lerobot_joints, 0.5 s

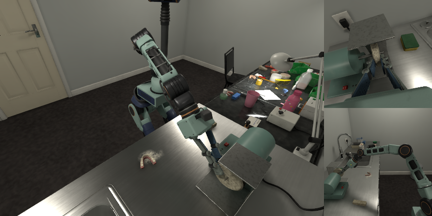R joints 66 43 49 74 -8 31 148, 695 -356 112, 75 -2 -66, -2 -100 1, 18. Torso joints 237. Camera 781 -691 550, -58 55 -60, 68 74 2
{"j1.pos": 65.8, "j2.pos": 43.0, "j3.pos": 48.8, "j4.pos": 74.4, "j5.pos": -8.1, "j6.pos": 31.0, "j7.pos": 148.1, "grip.pos": 13, "t1.pos": 237.3}

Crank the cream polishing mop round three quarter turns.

{"j1.pos": 71.0, "j2.pos": 48.0, "j3.pos": 54.0, "j4.pos": 82.0, "j5.pos": -7.6, "j6.pos": 18.2, "j7.pos": 142.4, "grip.pos": 9, "t1.pos": 237.4}
